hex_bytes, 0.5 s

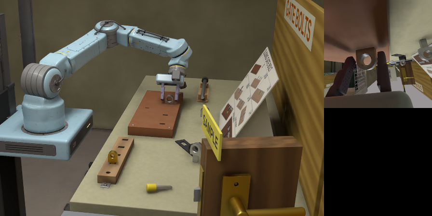R 61 555 1645, -8 80 -60, 99 1 -13, 42. Camera 610, 1 34 94, 100 -2 0

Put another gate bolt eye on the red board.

5AE9076378059397FA611
